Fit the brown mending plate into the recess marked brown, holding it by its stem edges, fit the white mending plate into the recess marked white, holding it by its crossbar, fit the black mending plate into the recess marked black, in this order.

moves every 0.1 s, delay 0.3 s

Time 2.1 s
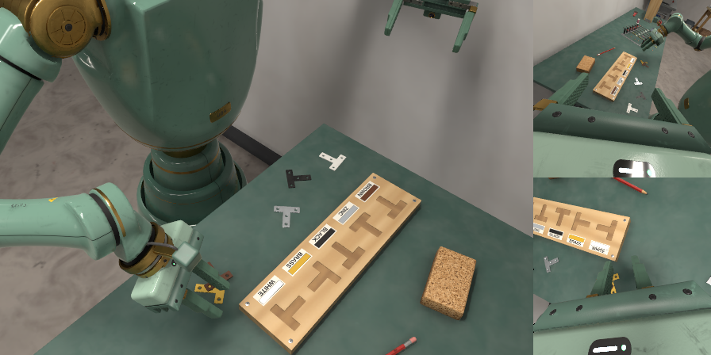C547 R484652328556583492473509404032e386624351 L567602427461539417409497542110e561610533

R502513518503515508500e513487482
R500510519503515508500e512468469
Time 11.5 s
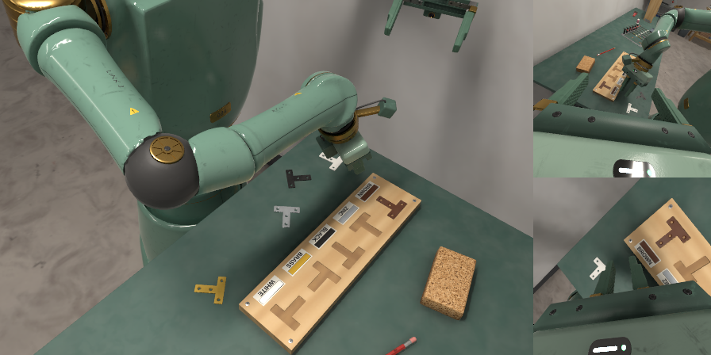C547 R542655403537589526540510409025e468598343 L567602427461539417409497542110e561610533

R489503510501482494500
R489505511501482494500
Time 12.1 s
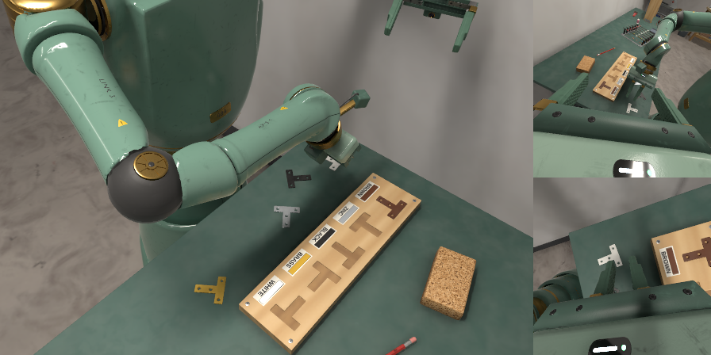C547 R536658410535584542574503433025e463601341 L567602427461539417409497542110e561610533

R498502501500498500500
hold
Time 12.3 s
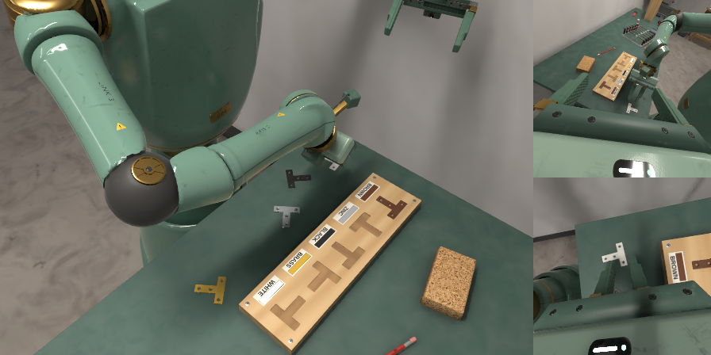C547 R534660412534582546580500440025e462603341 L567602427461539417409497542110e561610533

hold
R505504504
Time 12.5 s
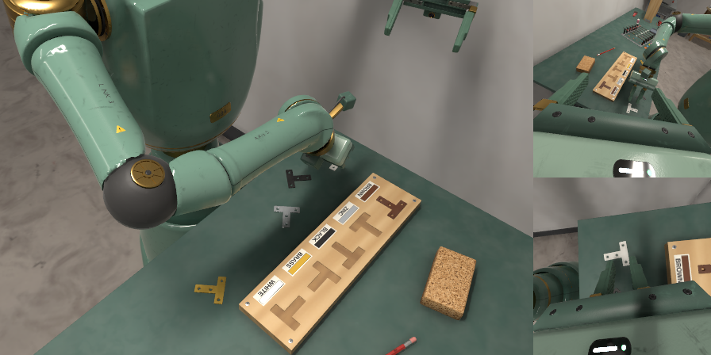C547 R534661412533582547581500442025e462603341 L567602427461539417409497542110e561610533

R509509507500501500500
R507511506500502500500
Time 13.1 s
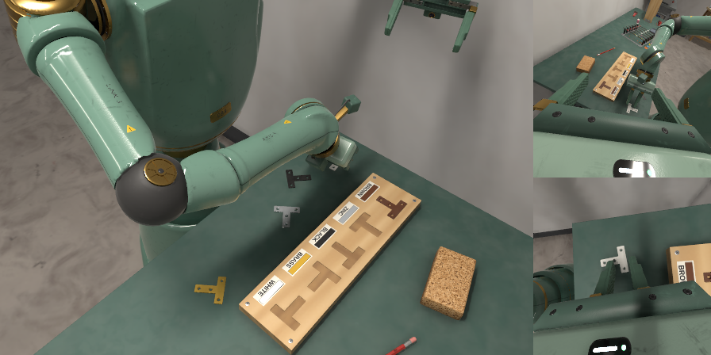C547 R537665414534582546580500441025e464606344 L567602427461539417409497542110e561610533

hold
R500500500
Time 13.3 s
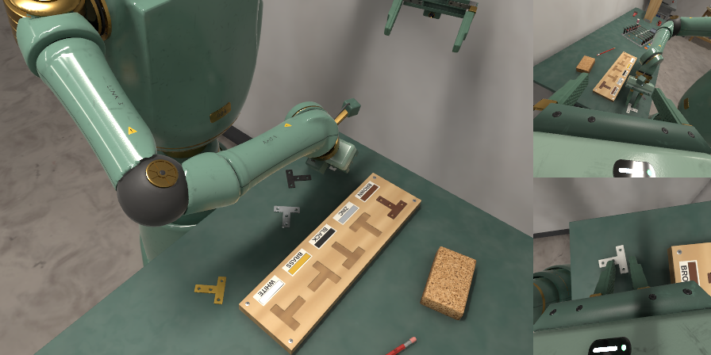C547 R537667414534582546580500441025e464607344 L567602427461539417409497542110e561610533

hold
R500500500500500500483
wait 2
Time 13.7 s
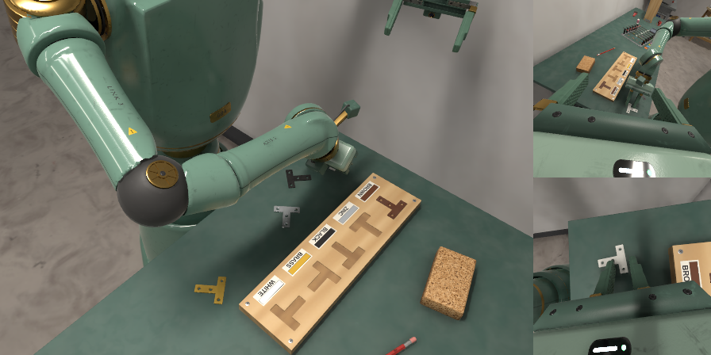C547 R537667414534582546580500440025e464607344 L567602427461539417409497542110e561610533

hold
R499499500
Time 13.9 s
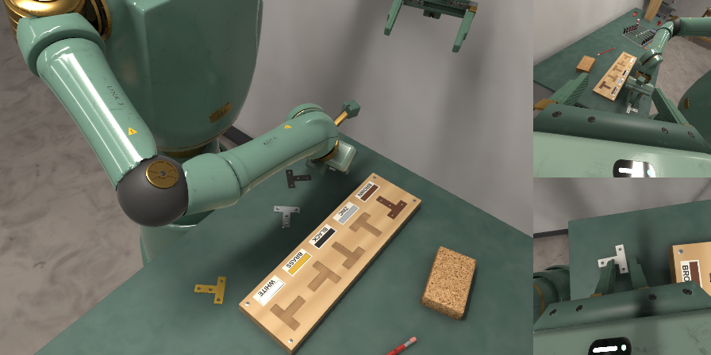C547 R537667414534582546580500440013e464607344 L567602427461539417409497542110e561610533

R499494498500502499500
R498489495500504500500
R496486488499507500500
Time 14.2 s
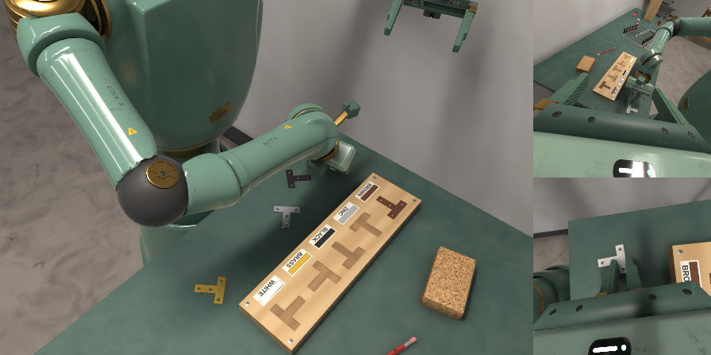C547 R537667414534582546580500440013e464607344 L567602427461539417409497542110e561610533

R493485480499511500500
R491486474500514501500
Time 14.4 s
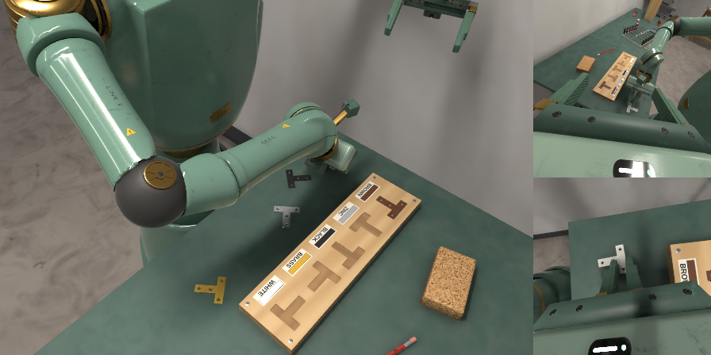C547 R536664413535582545578500438013e463606343 L567602427461539417409497542110e561610533

R490488470500517501500
R490490468499518501500
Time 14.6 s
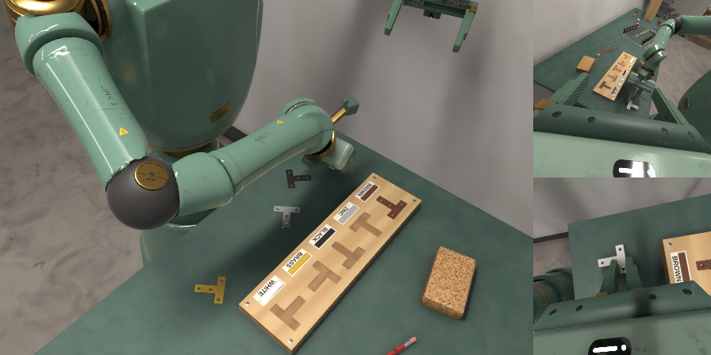C547 R535661409539582541573499432013e460604340 L567602427460539417409497542110e561610533

R489493468499518501500
R489494467499518501500
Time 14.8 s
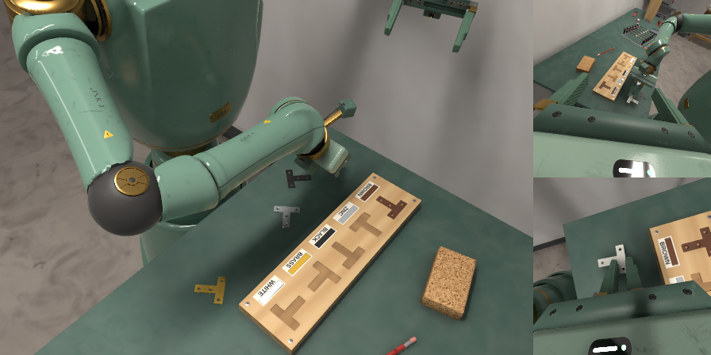C547 R533658402543583536564500423013e455603337 L567602427460539417409497542110e561610533

R489495468500518501500
R489496468500518501500
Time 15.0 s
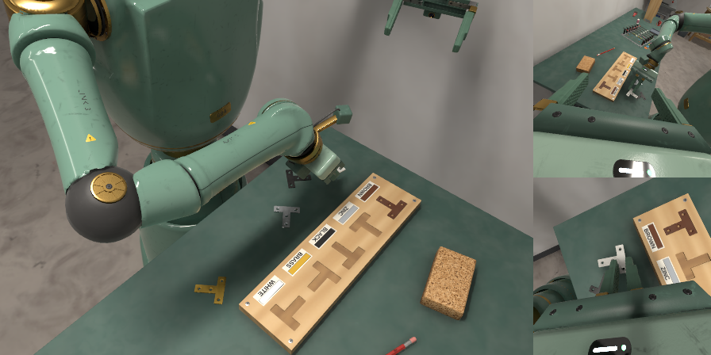C547 R530657395547583529553500415013e450603334 L567602427460539417409497542110e561610533

R489496468499518502500
R489497467499518502500
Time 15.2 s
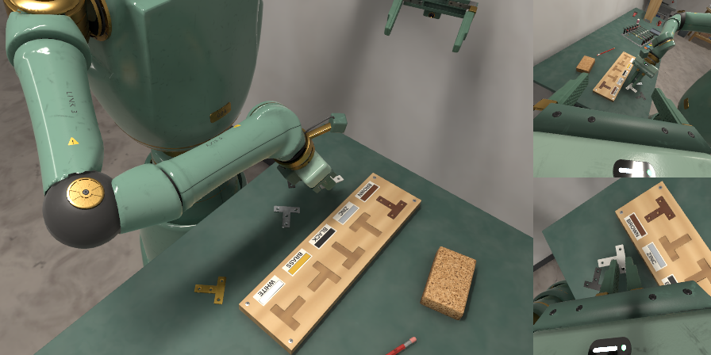C547 R528656388550583522541500409013e444602332 L567602427460539417409496542110e561610533

R490498467500518501500
R489498467500518501500
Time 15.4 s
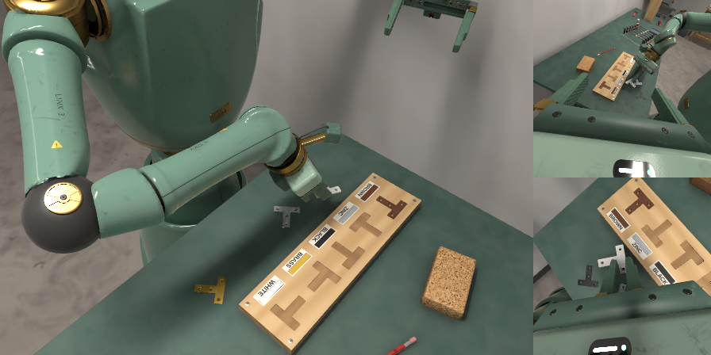C547 R525655381552584515528500404013e439602330 L567602427460539417409497542110e561610533

R489498468499518501500
R490499467499518501500
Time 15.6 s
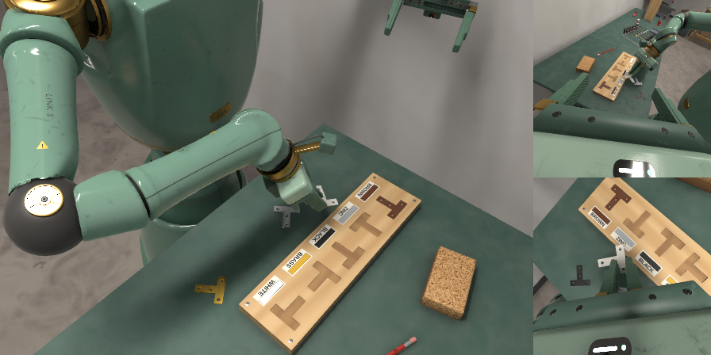C547 R523654374553585508514500401013e435601329 L567602427460539417409497542110e561610533

R490500466500518502500
R489500466500518502500
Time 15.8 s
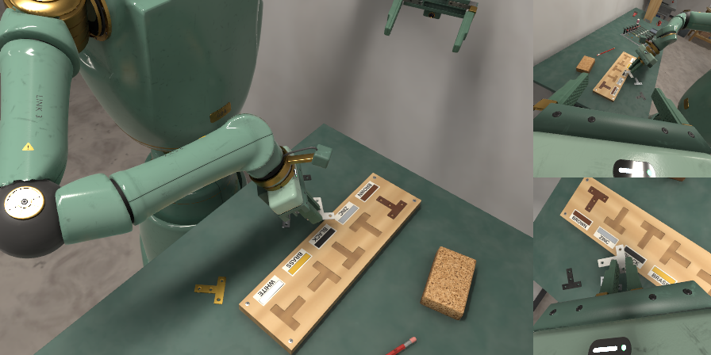C547 R520654367553585500501500400013e431601328 L567602427461539417409497542110e561610533

R488500467500518501500e487493497
R488500468500518501500
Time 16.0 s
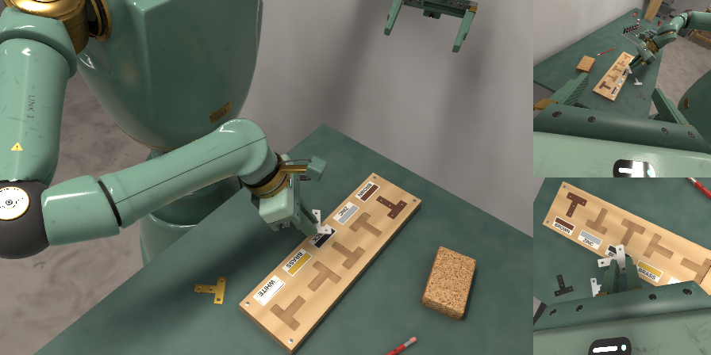C547 R518654359551586493487500401013e428600328 L567602427461539417409497542110e561610533

R487501469500518501500
R487503469500518501500
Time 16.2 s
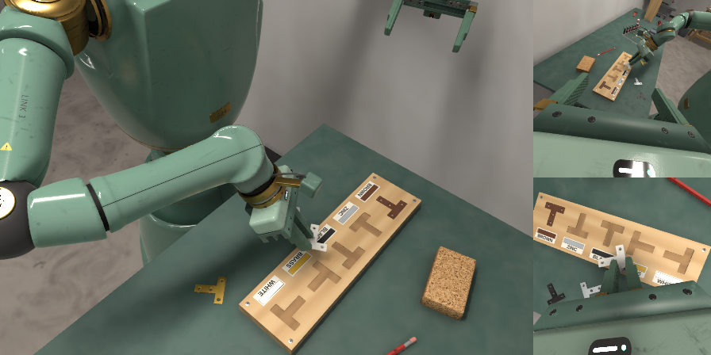C547 R515654352549586487474500404013e425599327 L567602427461539417409497542110e561610533

R487504468500518501500
R488504469500517501500
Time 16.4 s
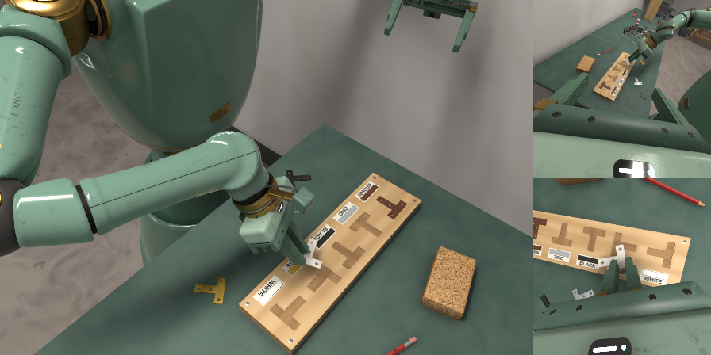C547 R513654347547586482464500407013e423598327 L567602427461539417409497542110e561610533

R490505474500515501500
R493507481500511501500
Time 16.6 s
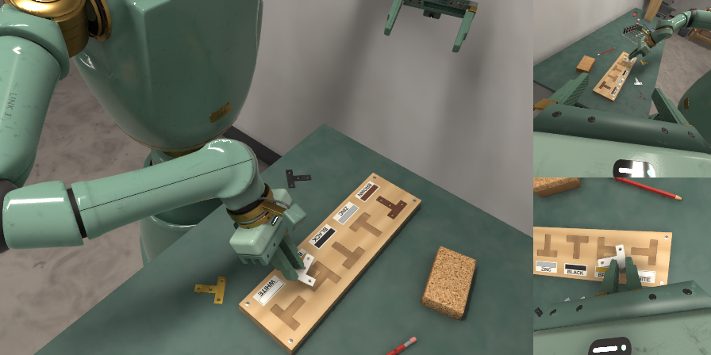C547 R509655338543587475448500414013e420598327 L567602427461539417409497542110e561610533

R495508487500507501500
R497505494500504500500
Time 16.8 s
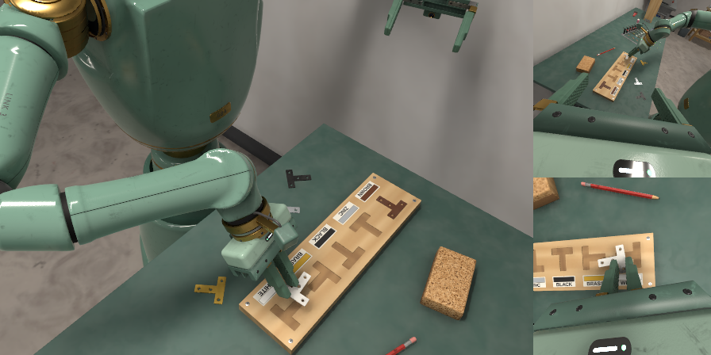C547 R507656332539587470439500421013e418598327 L567602427461539417409497542110e561610533

hold
hold
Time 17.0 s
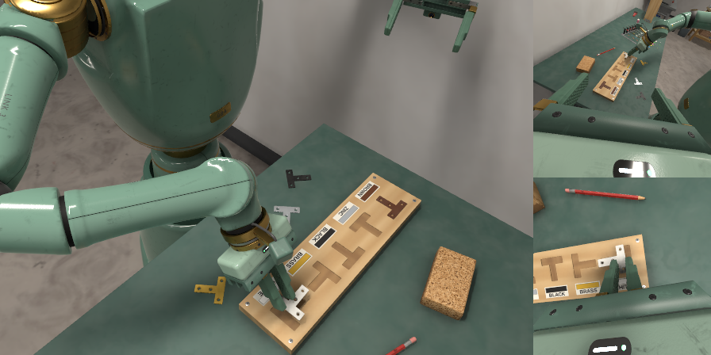C547 R506658329536588468434500425013e418599327 L567602427461539417409497542110e561610533

hold
hold
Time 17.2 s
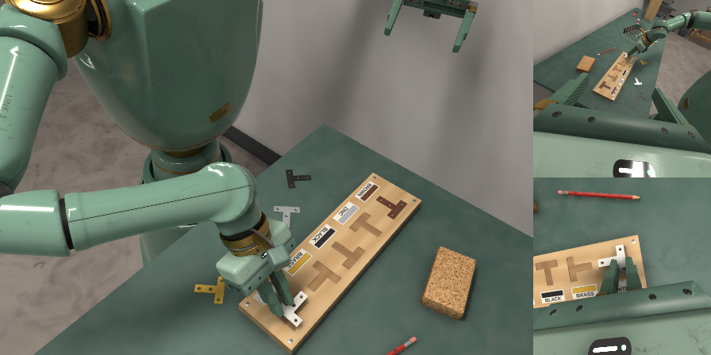C547 R506659329536587467433500426013e418599327 L567602427461539417409497542110e561610533

R498502500
R497505501
R498505501500501500500
R499504501
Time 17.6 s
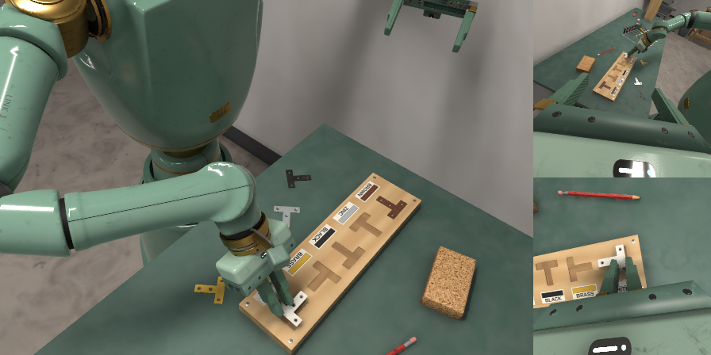C547 R506659329536587468433500426013e418599327 L567602427461539417409497542110e561610533

R499503500
R499502499
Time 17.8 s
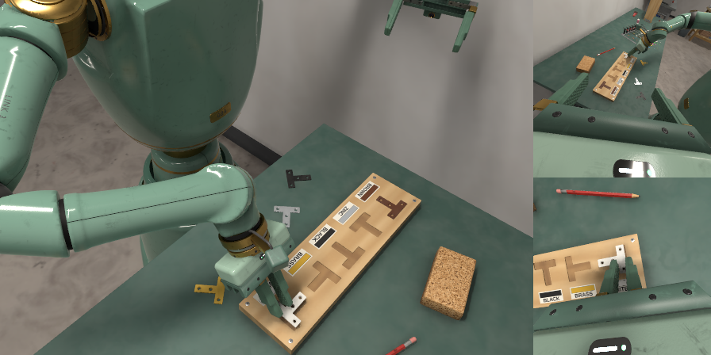C547 R505660329536587467433500426013e418600328 L567602427461539417409497542110e561610533

R499501498
R501501499
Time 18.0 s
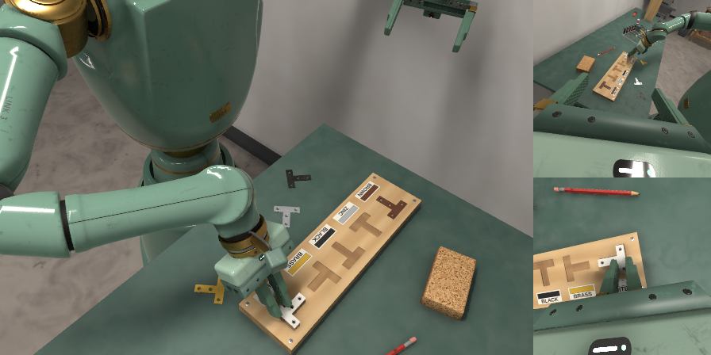C547 R505661329536587467433500426013e418600328 L567602427461539417409497542110e561610533

R501501500
R500501501
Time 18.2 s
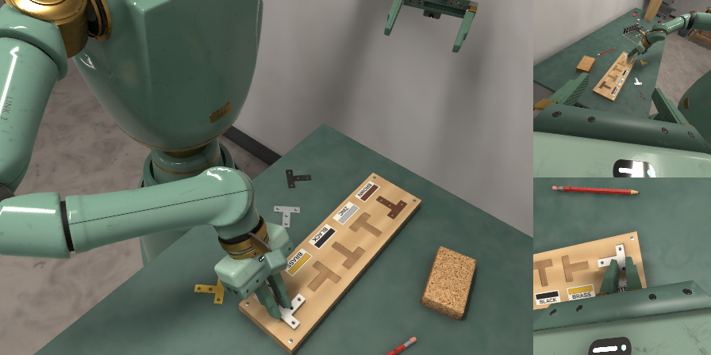C547 R505662329536587467433500426013e417601328 L567602427461539417409497542110e561610533

hold
hold
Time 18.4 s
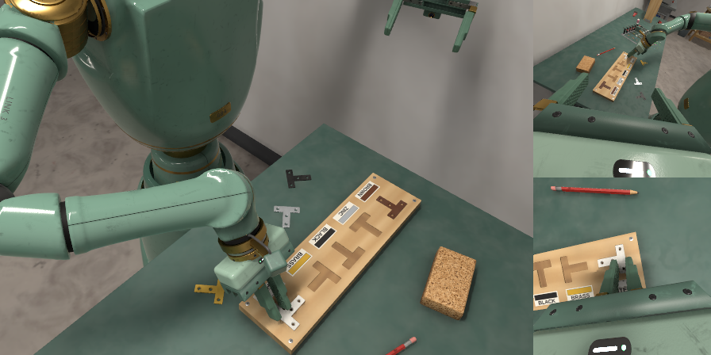C547 R505662328536587467433500426013e418601328 L567602427461539417409497542110e561610533

R500500500500500500515
hold
